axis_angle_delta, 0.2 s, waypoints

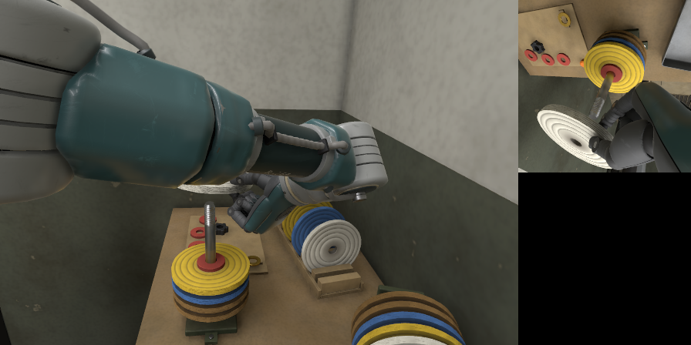R 355 -274 309, -31 95 2, -1 2 -100, 0, tips 19 36 124, 18 57 125, 6 45 63, -10 43 56, -22 42 50. Base. Camera 134 -718 527, 48 80 -36, 86 -50 4

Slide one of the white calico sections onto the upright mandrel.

position: -0.1 0.0 -0.1; rotation: -0.65 -0.20 0.74 0.9; gripper: 0.0; thumb: 0.3 2.3 -1.0; index: 0.2 -2.4 -1.1; middle: 0.0 0.0 0.0; ring: 0.0 0.0 0.0; little: 0.1 -0.1 0.1
base: 0.0 0.0 0.0
